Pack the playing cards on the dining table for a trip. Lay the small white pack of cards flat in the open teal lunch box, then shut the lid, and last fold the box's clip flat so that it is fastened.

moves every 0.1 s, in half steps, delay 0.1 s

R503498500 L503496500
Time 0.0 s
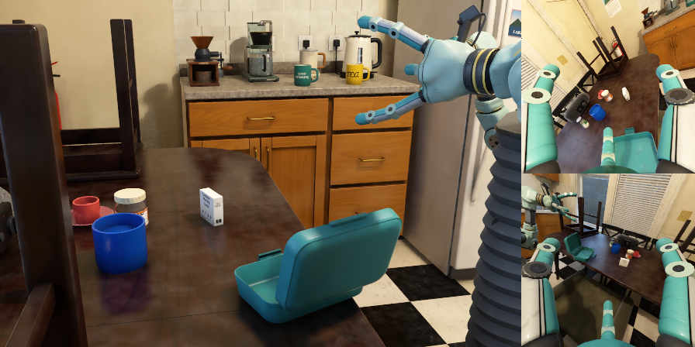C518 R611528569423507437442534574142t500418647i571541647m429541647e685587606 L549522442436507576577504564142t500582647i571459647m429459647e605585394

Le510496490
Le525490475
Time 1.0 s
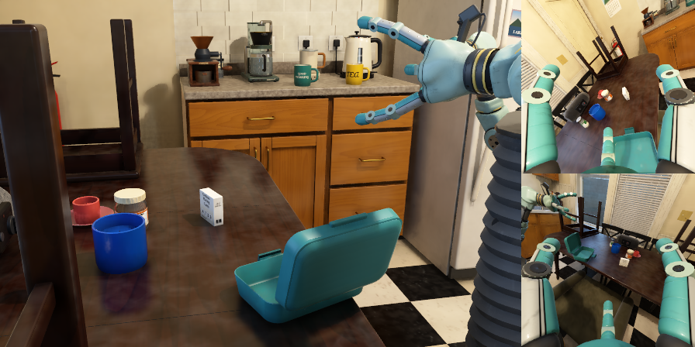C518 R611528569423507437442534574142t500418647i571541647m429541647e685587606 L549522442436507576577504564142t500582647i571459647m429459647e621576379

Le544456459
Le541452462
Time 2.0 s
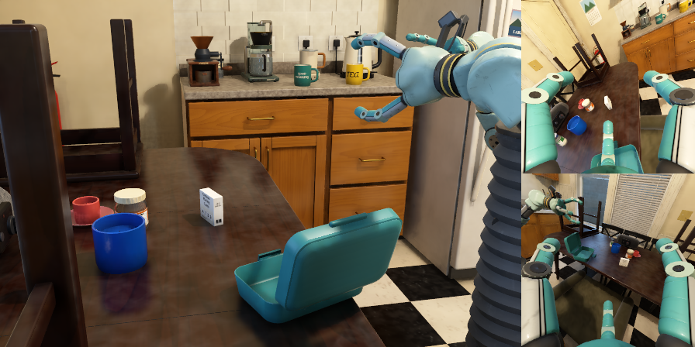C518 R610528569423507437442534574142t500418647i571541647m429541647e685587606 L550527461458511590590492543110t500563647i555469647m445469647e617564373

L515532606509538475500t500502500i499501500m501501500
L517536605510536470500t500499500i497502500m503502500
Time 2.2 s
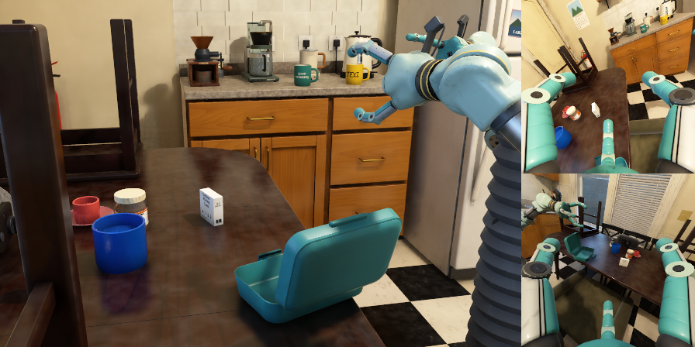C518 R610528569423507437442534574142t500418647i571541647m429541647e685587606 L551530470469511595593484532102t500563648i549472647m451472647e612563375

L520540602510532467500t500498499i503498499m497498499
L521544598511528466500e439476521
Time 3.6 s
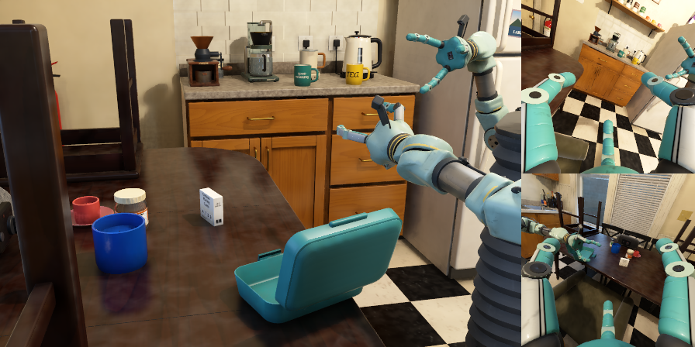C518 R611528569423507437442534574142t500418647i571541647m429541647e685587606 L559563505477499597552416512105t500561647i552470647m448470647e597561382

L476550510513468467500e482510518
L466550511513466470500e486530528
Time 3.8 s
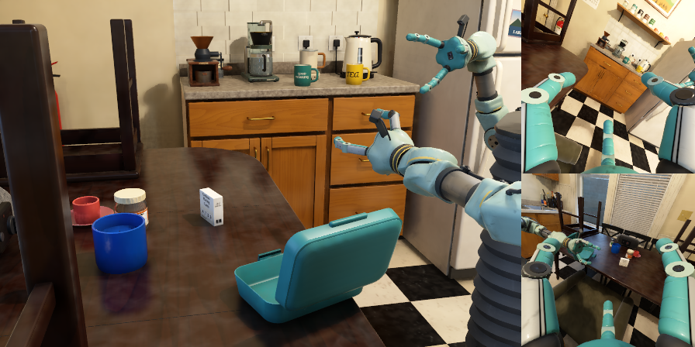C518 R611528569423507437442534574142t500418647i571541647m429541647e685587606 L556567506468498595542410512105t500561647i552470647m448470647e595561383

L459550516513466470500
L452550520514464472500
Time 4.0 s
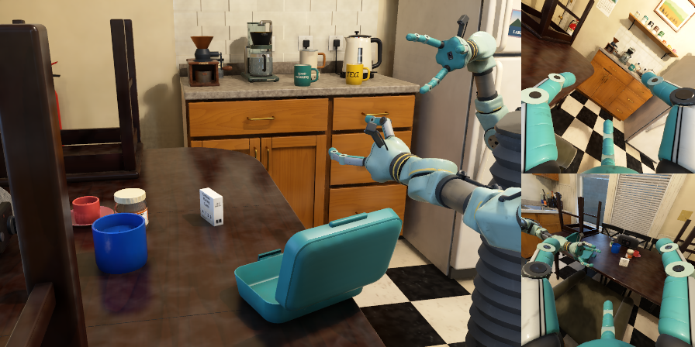C518 R611528569423507437442534574142t500418647i571541647m429541647e685587606 L553572507458497591533406512105t500561647i552470647m448470647e595565386

L445548524514464472500
L435546528514462475500
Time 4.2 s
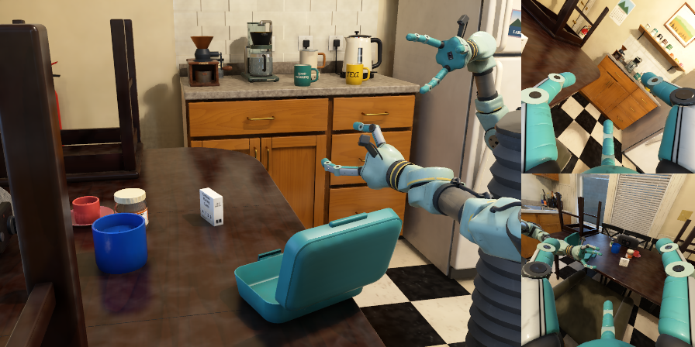C518 R611528569423507437442534574142t500418647i571541647m429541647e685587606 L548576509448497586524403511105t500561647i552470647m448470647e594571390

L426544534513462476500
L419542538511460477500
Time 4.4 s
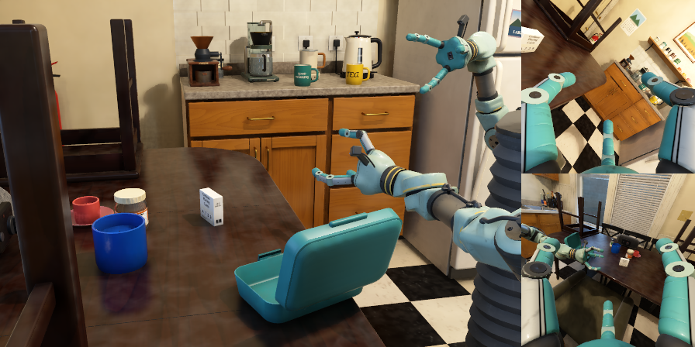C518 R611528569423507437442534574142t500418647i571541647m429541647e685587606 L541580511439498579515402509105t500561647i552470647m448470647e593578396

L414542541509460477500
L408540544507458479500
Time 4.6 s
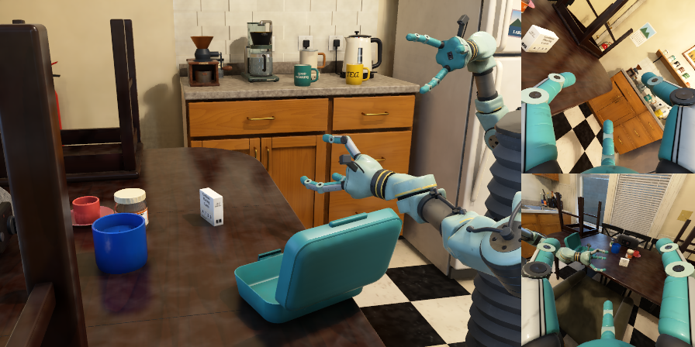C518 R611528569423507437442534574142t500418647i571541647m429541647e685587606 L533584514430500571508401507105t500561647i552470647m448470647e592584404

L404540545506458480500
L401538545503456483500
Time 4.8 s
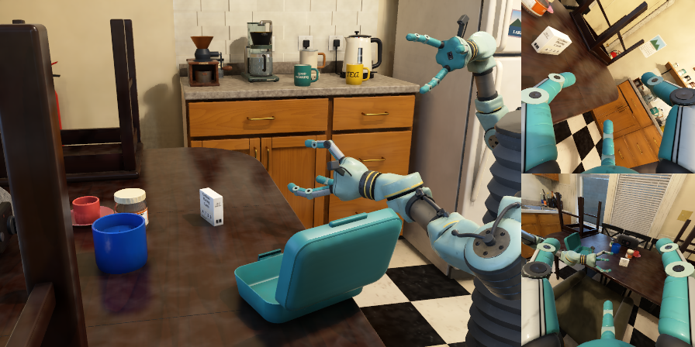C518 R611528569423507437442534574142t500418647i571541647m429541647e685587606 L524588518422503562501400506105t500561647i552470647m448470647e591590414

L402536547500456483500
L407536545497454483500
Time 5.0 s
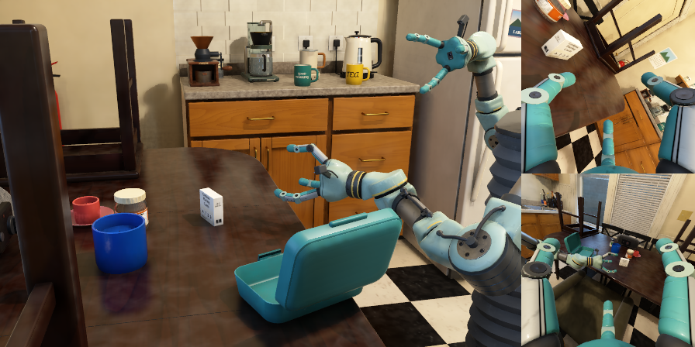C518 R611528569423507437442534574142t500418647i571541647m429541647e685587606 L515592521415506552495400505105t500561647i552470647m448470647e589594425

L412534542497454483500
L415534540496456482500
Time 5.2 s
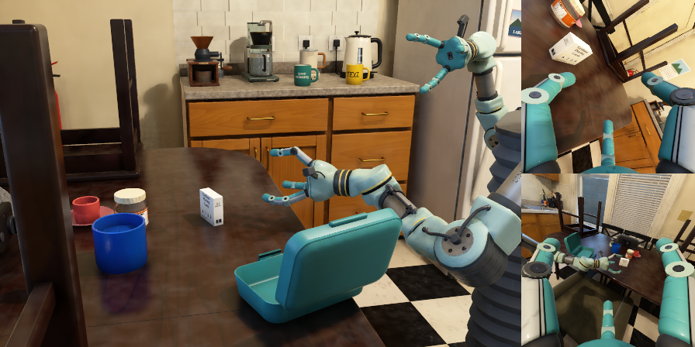C518 R611528569423507437442534574142t500418647i571541647m429541647e685587606 L507595525409511540490401505105t500561647i552470647m448470647e588597437

L424532537496458482500
L434528530496462484500
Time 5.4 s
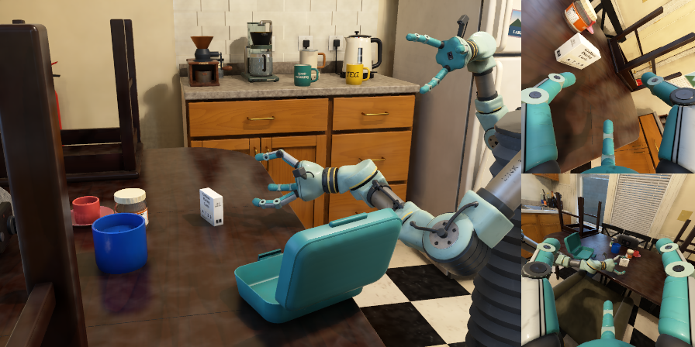C518 R611528569423507437442534574142t500418647i571541647m429541647e685587606 L500598528406517528484401504105t500561647i552470647m448470647e587597449

L448524524496470487500
L462516516496478490500
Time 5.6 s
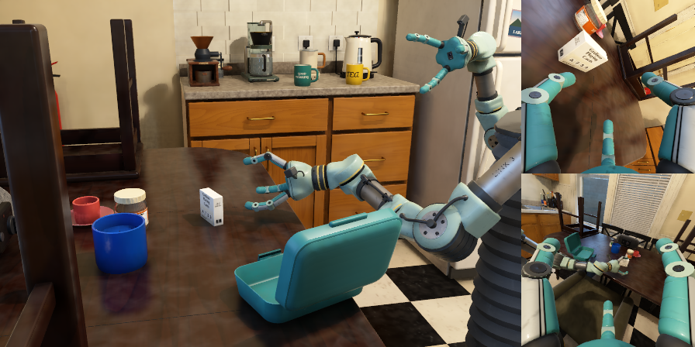C518 R611528569423507437442534574142t500418647i571541647m429541647e685587606 L495601530404521519479402504105t500561647i552470647m448470647e587596459

L477508508499486493500
hold
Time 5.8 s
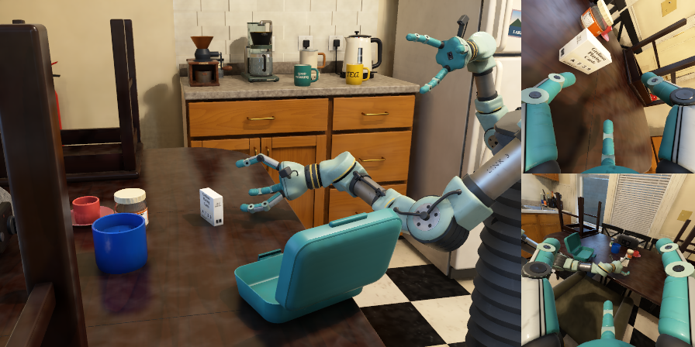C518 R611528569423507437442534574142t500418647i571541647m429541647e685587606 L492602531404524514477403504105t500561647i552470647m448470647e586595464

L497500500
L501498499500498500500
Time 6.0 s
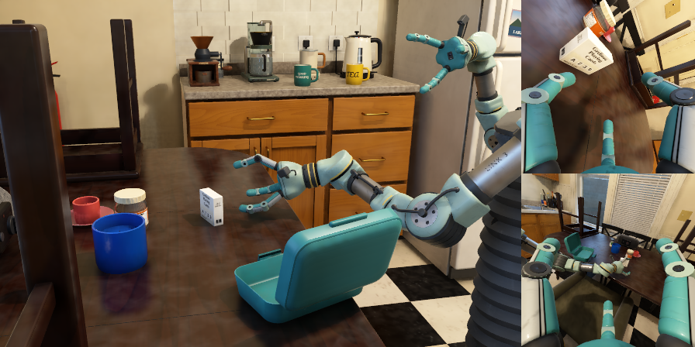C518 R611528569423507437442534574142t500418647i571541647m429541647e686587606 L492603532404524512476403503105t500561647i552470647m448470647e586595465

hold
L501496499
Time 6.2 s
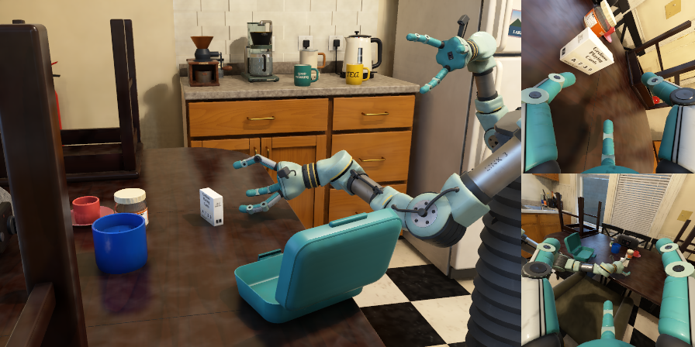C518 R611528569423507437442534574142t500418647i571541647m429541647e686587606 L492603532404524512476403503105t500561647i552470647m448470647e586595465

hold
hold
hold
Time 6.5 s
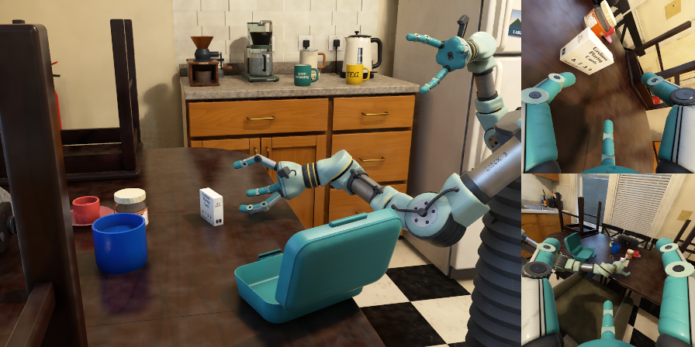C518 R611528569423507437442534574142t500418647i571541647m429541647e686587606 L492603532404524512476403503105t500561647i552470647m448470647e586595465

L501494496
hold
hold
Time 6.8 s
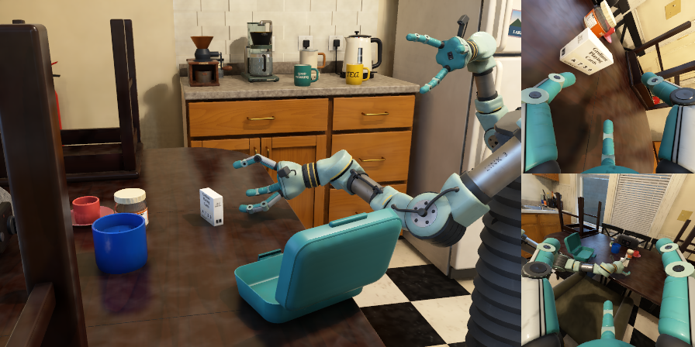C518 R611528569423507437442534574142t500418647i571541647m429541647e686587606 L492602531404524512476403503105t500561647i552470647m448470647e586595465

hold
L486506494
L469516491
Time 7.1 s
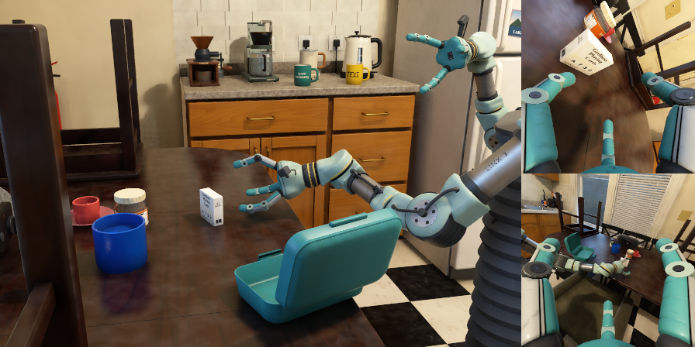C518 R611528569423507437442534574142t500418647i571541647m429541647e685587606 L492602531404524512476403503105t500561647i552470647m448470647e586595465

L455522489
L451524487
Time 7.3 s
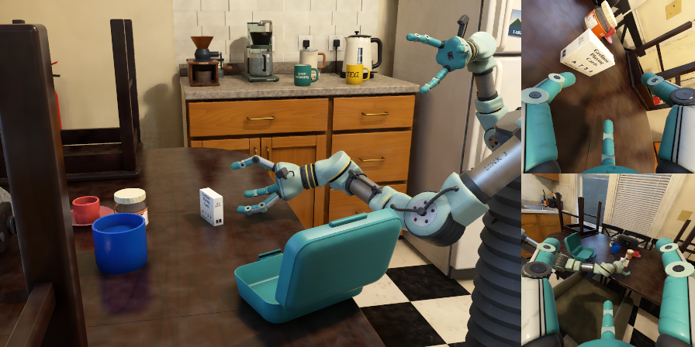C518 R611528569423507437442534574142t500418647i571541647m429541647e685587606 L488604531404524512476403503105t500561647i552470647m448470647e584593465

L455518483
L460508477
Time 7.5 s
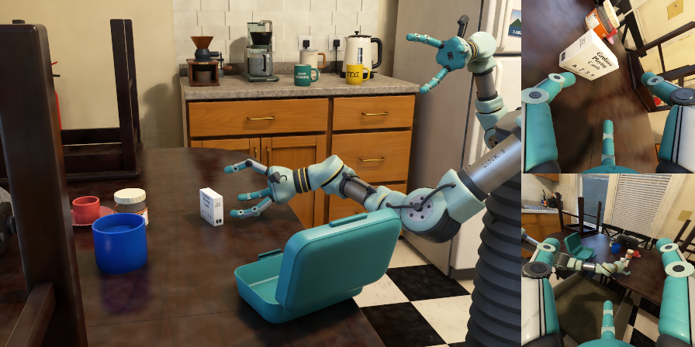C518 R611528569423507437442534574142t500418647i571541647m429541647e685587606 L484607530404524512476403503105t500561647i552470647m448470647e582591466

L465502473
L466498472
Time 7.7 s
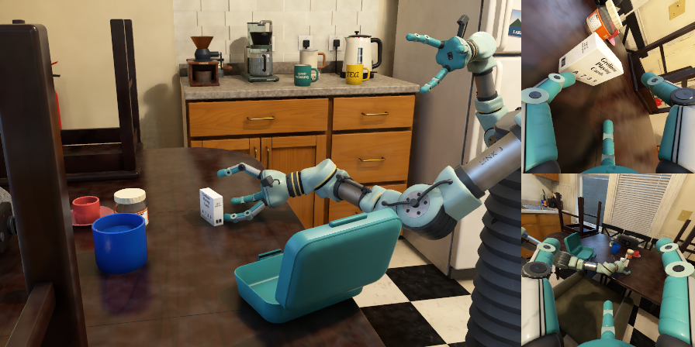C518 R611528569423507437442534574142t500418647i571541647m429541647e685587606 L481607528404524512476403503105t500561647i552470647m448470647e581590465

L463496475
L463496477
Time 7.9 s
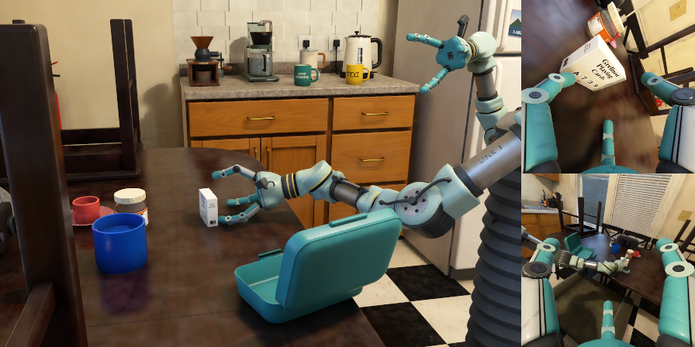C518 R611528569423507437442534574142t500418647i571541647m429541647e686587606 L478607526404524512476403503105t500561647i552470647m448470647e579589464

L463498480
L470496484
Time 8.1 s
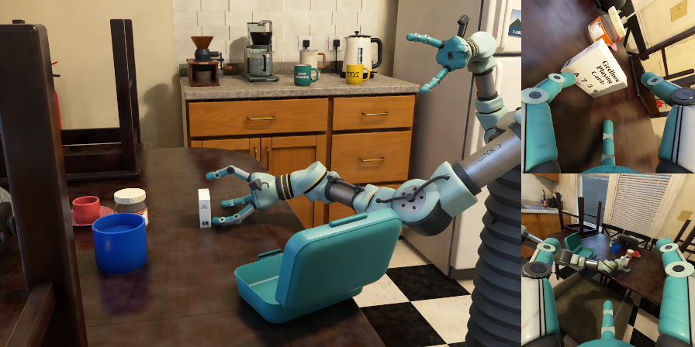C518 R611528569423507437442534574142t500418647i571541647m429541647e686587606 L474608524404524512476403503105t500561647i552470647m448470647e578587464

L494490486500502497500
L520482486500500494500
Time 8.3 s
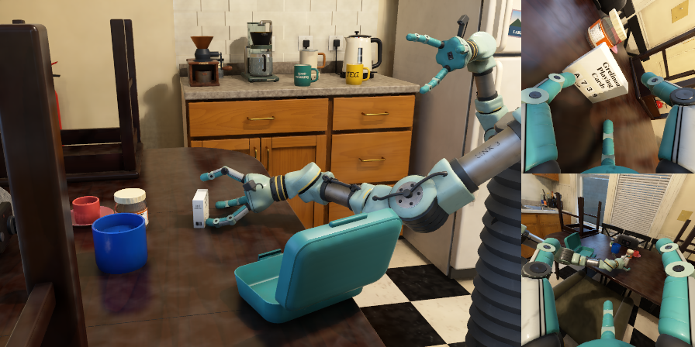C518 R611528569423507437442534574142t500418647i571541647m429541647e686587606 L471608523404524512476403503105t500561647i552470647m448470647e577586464

L528466480499500484500
L521452476497500477500
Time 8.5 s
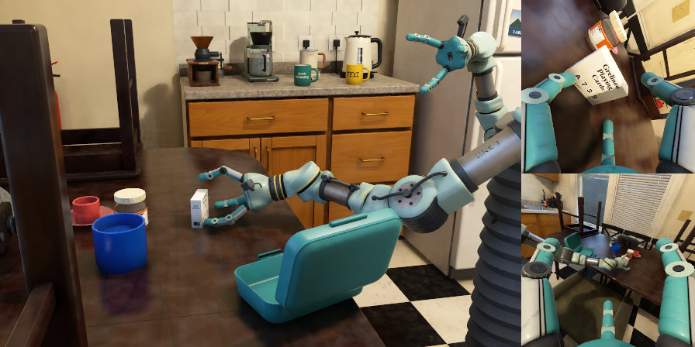C518 R611528569423507437442534574142t500418647i571541647m429541647e686587606 L473606521404526512474403503105t500561647i552470647m448470647e577587461

L510444473496500470500
L504446476496500470500
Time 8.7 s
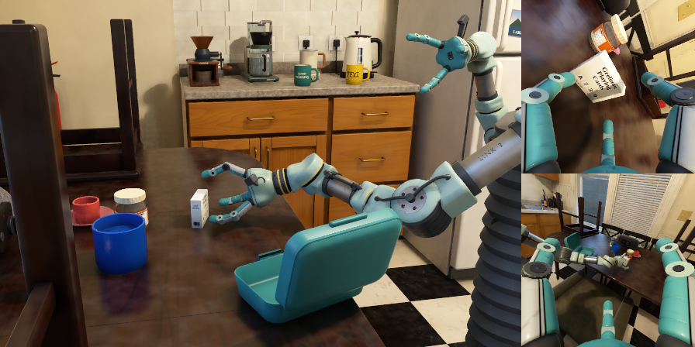C518 R611528569423507437442534574142t500418647i571541647m429541647e686587606 L475602519406533512467406504105t500561647i552470647m448470647e576586458

L503456480497500475500
L503466486496502482500
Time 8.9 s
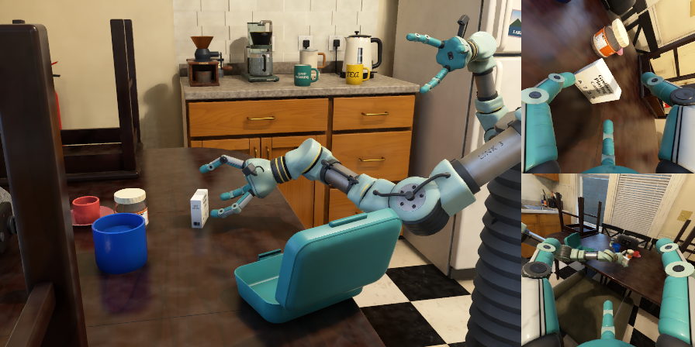C518 R611528569423507437442534574142t500418647i571541647m429541647e686587606 L475598517410541511459409505105t500561647i552470647m448470647e574583457

L503478492
L501488496499500496500
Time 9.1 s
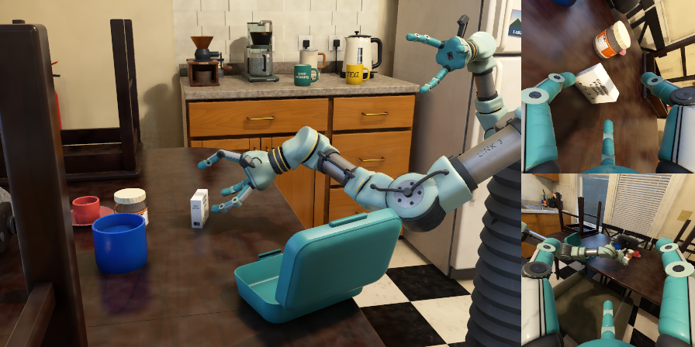C518 R611528569423507437442534574142t500418647i571541647m429541647e686587606 L475596516412546511454411506105t500561647i552470647m448470647e573582457

hold
hold
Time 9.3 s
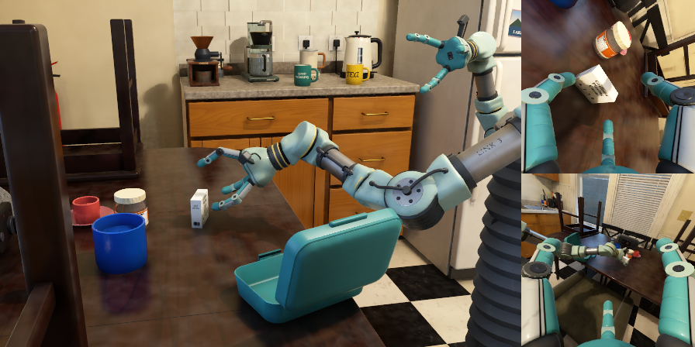C518 R611528569423507437442534574142t500418647i571541647m429541647e686587606 L475595516412547511454412506105t500561647i552470647m448470647e572582457

hold
hold
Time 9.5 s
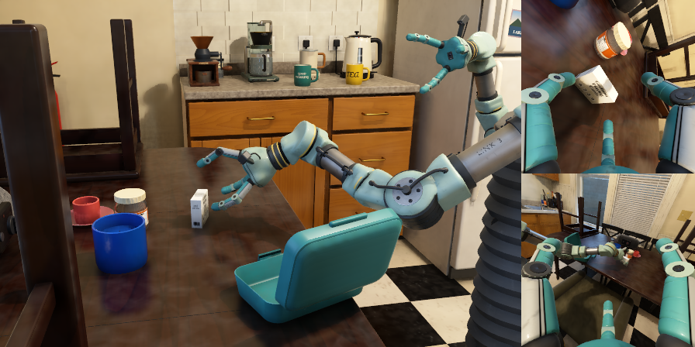C518 R611528569423507437442534574142t500418647i571541647m429541647e686587606 L475595516412547511453412506105t500561647i552470647m448470647e572582457

hold
L504498499
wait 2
L503496500
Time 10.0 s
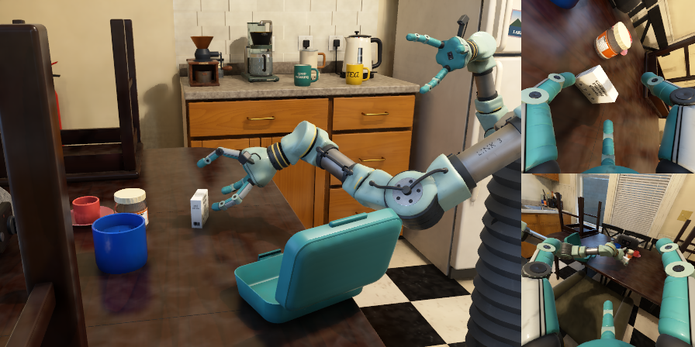C518 R611528569423507437442534574142t500418647i571541647m429541647e686587606 L475596516412547511453412506105t500561647i552470647m448470647e573582457

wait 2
L486504500500498500500
L470512501501496499500
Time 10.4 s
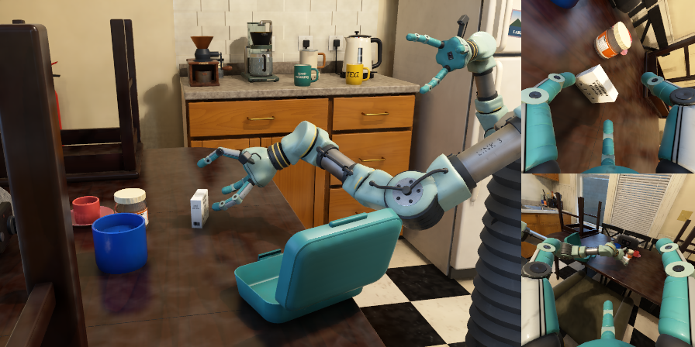C518 R611528569423507437442534574142t500418647i571541647m429541647e686587606 L475596516412547511453412506105t500561647i552470647m448470647e572582458

L458516503
L455516503500496500500
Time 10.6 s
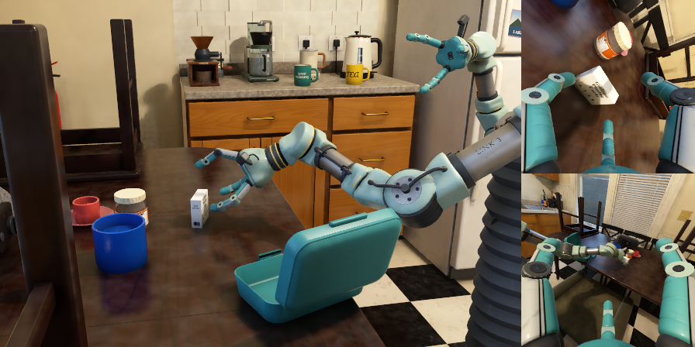C518 R611528569423507437442534574142t500418647i571541647m429541647e686587606 L472597516412547510453412505105t500561647i552470647m448470647e571580460

L456514501
L462508501
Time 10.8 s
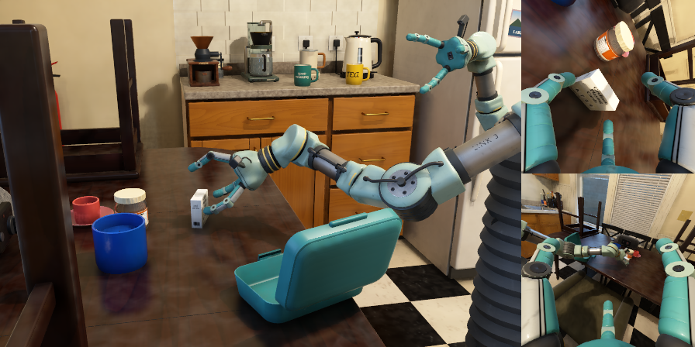C518 R611528569423507437442534574142t500418647i571541647m429541647e686587606 L468599517412547509453412505105t500561647i552470647m448470647e570577463

L476502501
hold
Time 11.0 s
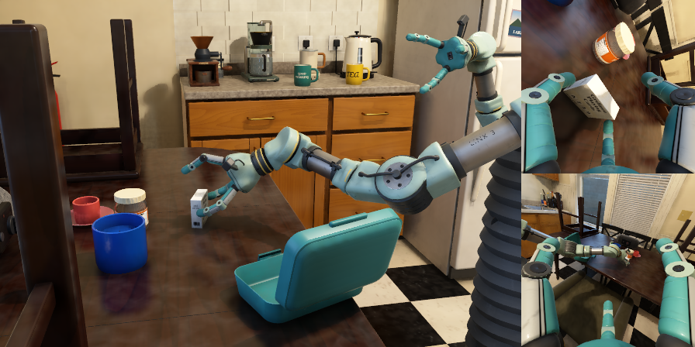C518 R611528569423507437442534574142t500418647i571541647m429541647e685587606 L465600517412547508453412505105t500561647i552470647m448470647e569575465

hold
hold
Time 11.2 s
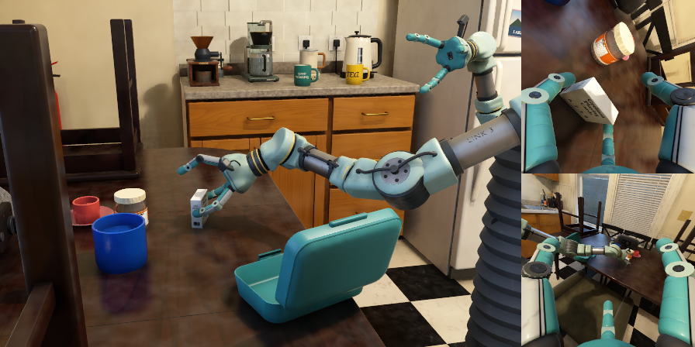C518 R611528569423507437442534574142t500418647i571541647m429541647e686587606 L464600517412547508453412505105t500561647i552470647m448470647e568575465

L503498497t500494500i496502500m504502500
Lt500486500i490506500m511506500
Lt500488500i489506500
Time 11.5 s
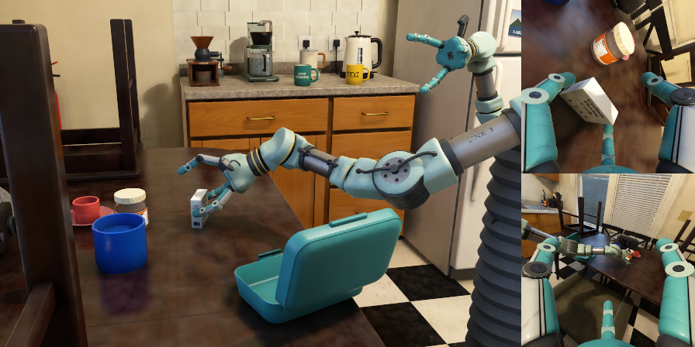C518 R611528569423507437442534574142t500418647i571541647m429541647e686587606 L464600517412547508453412505100t500558647i550471647m450471647e568575465

Li490506500m510506500
Lt500497500i501500500m500501500
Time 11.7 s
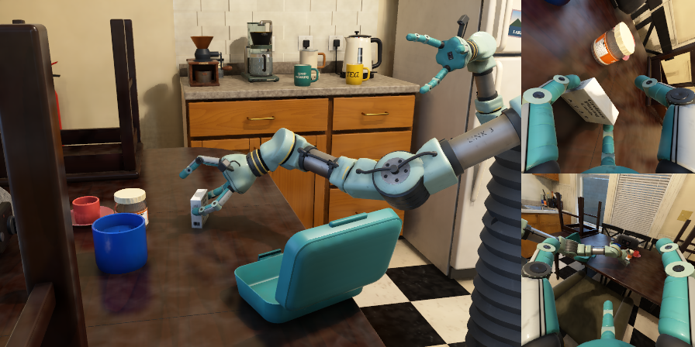C518 R611528569423507437442534574142t500418647i571541647m429541647e686587606 L464600517412547508453412505085t500549647i544474647m456475647e568575465

Lt500497500m500499500
Lt500501500i499500500m501500500
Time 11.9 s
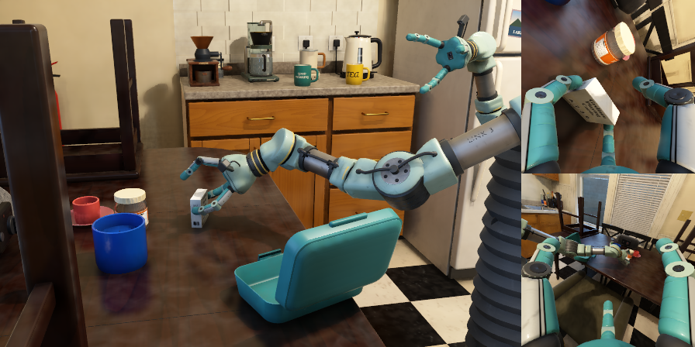C518 R611528569423507437442534574142t500418647i571541647m429541647e686587606 L464600517412547508453412505084t500547647i545475647m456475647e568575465

Lt500498500i493503500m507503500
Lt500494499i488506499m511506499
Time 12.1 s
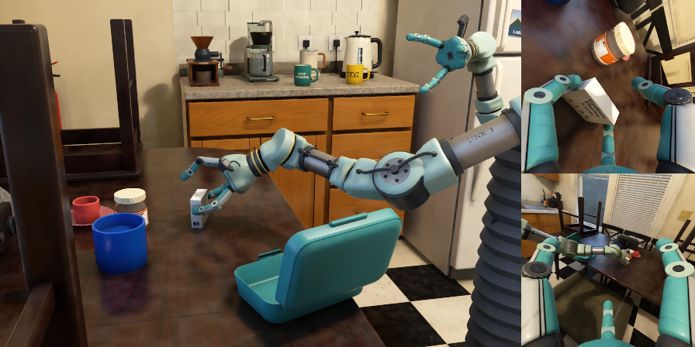C518 R611528569423507437442534574142t500418647i571541647m429541647e686587606 L464600517412547508453412505083t500547647i545475647m456475647e568575465

Lt500490499i485508498m515508498
hold
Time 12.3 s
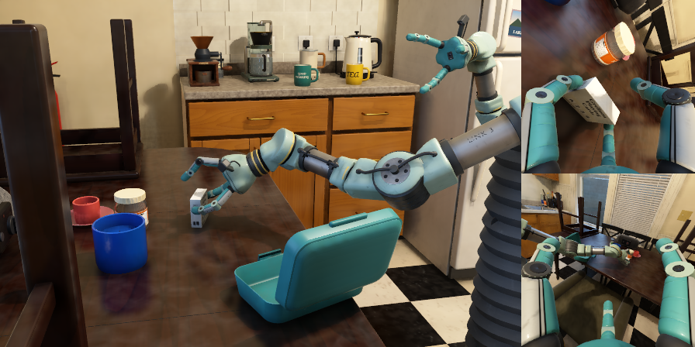C518 R611528569423507437442534574142t500418647i571541647m429541647e686587606 L464600517412547508453412505076t500541646i543478647m457478647e568575465

hold
Lt500506501i494499500m505499500
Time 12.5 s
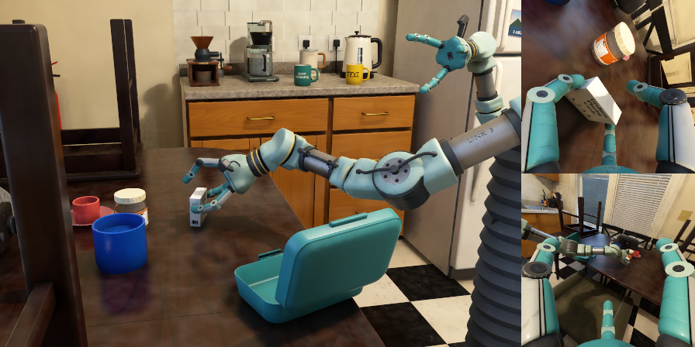C518 R611528569423507437442534574142t500418647i571541647m429541647e686587606 L464600517412547508453412505073t500538646i543479646m457480647e568575465

Lm506498500
Li492499500m507498500
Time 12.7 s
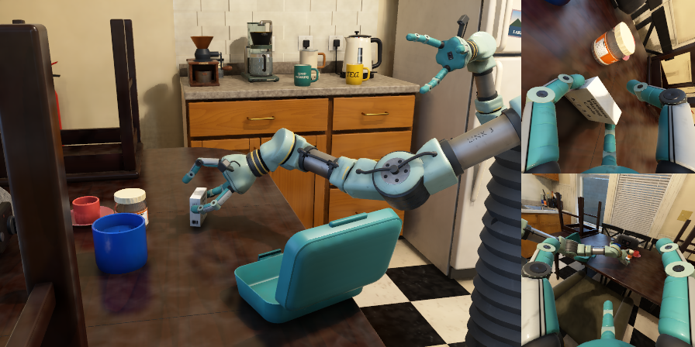C518 R611528569423507437442534574142t500418647i571541647m429541647e686587606 L464600517412547508453412505077t500543647i544478647m457478647e568575465

Li491500500m508499500
Li490501499m509501499
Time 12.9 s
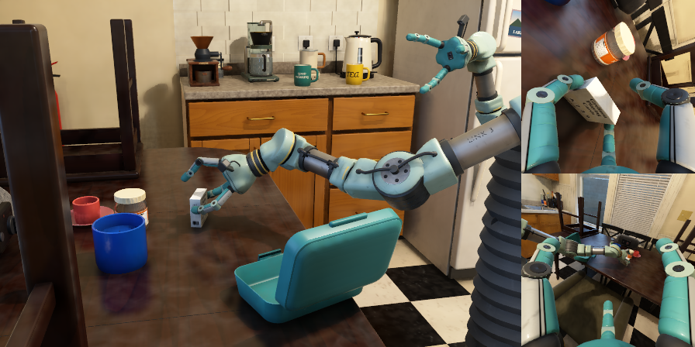C518 R611528569423507437442534574142t500418647i571541647m429541647e686587606 L464600517412547508453412505079t500544647i544477647m457476647e568575465

Li489501499m510501499
Li488502499m511502499
L504486499i487502499m512502499
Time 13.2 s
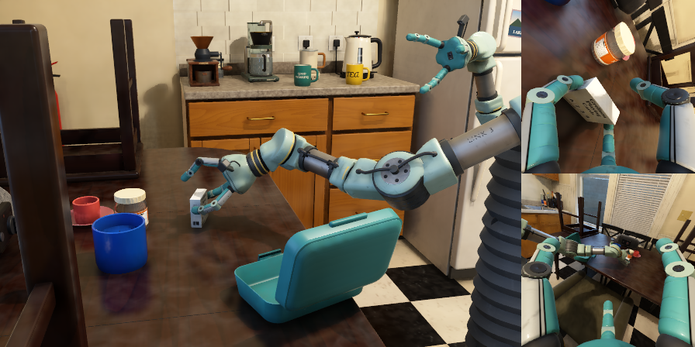C518 R611528569423507437442534574142t500418647i571541647m429541647e686587606 L464600517412547508453412505079t500544647i543476647m457476647e568575465

L507466496501498499500i486503499m513503499
L514446486501494496500i485503498m514503498
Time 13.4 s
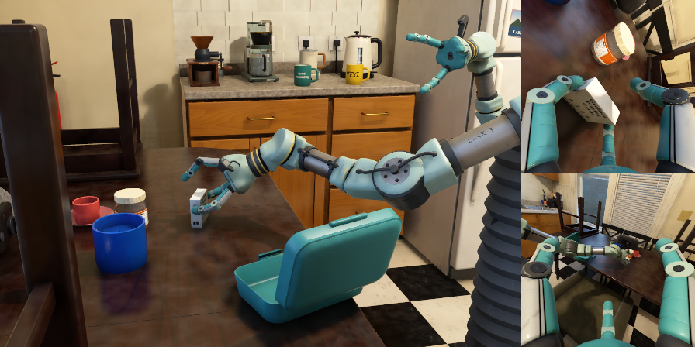C518 R611528569423507437442534574142t500418647i571541647m429541647e686587606 L464600517412547508453412505079t500544647i543476647m457476647e568575464

L521432476503490494500i485504498m515504498
L537434458504484490500i484504498m516504498
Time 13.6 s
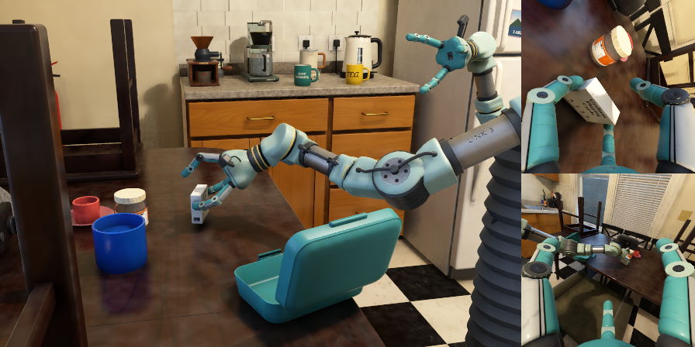C518 R611528569423507437442534574142t500418647i571541647m429541647e686587606 L465595516413548507452412503079t500544647i543476647m457476647e568574463

L554444438506478486500i483504498m517504498
L569458417506470483500i482505497m518504497e521536484
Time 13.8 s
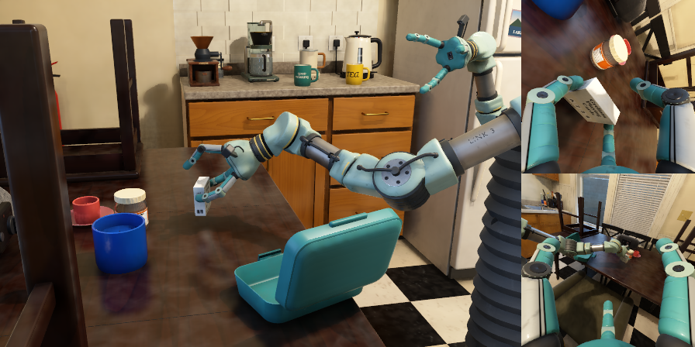C518 R611528569423507437442534574142t500418647i571541647m429541647e686587606 L468590512414551504449414500079t500544647i543476647m457476647e569576461

L579470404506466480500i481505497m519505497e530544493
L584478400507464479500m520505497
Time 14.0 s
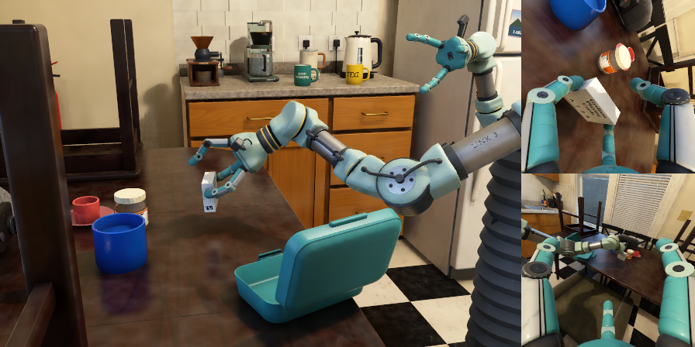C518 R611528569423507437442534574142t500418647i571541647m429541647e685587606 L474586505417555498445417494078t500544647i543477647m457477647e571580460

L586482397509462477500i480505497m521505497
L586482397509462477500i479505496m522505496
